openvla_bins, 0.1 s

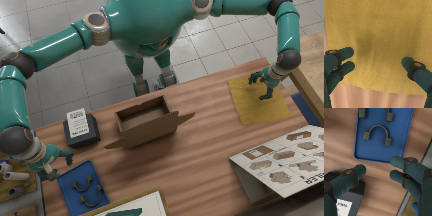R -348 208 676, 6 54 84, -74 59 -33, 34, tips 0 -26 145, 12 25 147, -12 25 146. L 445 -87 906, -1 35 94, 32 89 -33, 69, tips 0 44 146, 12 -42 147, -12 -42 147. Base. Camera 1646, 1 -36 -93

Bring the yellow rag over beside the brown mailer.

128 128 128 128 128 128 68 128 128 128 128 128 128 128 128 128 128 128 128 128 128 128 141 128 128 128 128 128 128 128 128 128 137 126 129
